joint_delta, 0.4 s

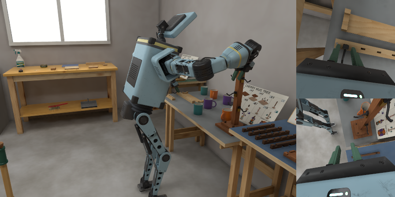R joints 135 88 -98 94 120 -105 -76, 365 -490 427, 0 45 -89, 100 0 0, 32. L joints 62 64 -70 54 98 -35 -19, 519 626 47, 47 0 -88, 0 -100 0, 34. Torso joints 474. Base. Camera -544 -1580 706, 29 91 -29, 95 -31 0

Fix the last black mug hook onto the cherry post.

L500501500501500501500466 B500500500
